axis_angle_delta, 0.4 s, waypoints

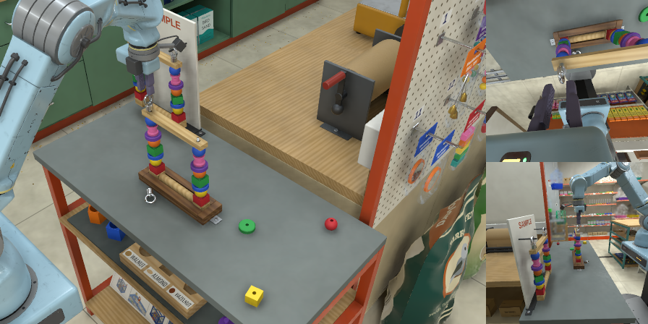R 557 97 297, 0 0 -100, 6 -100 0, 20. Camera -66 -765 963, 57 51 -65, 68 -73 2

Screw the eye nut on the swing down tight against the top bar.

position: 0.3 0.5 -2.4
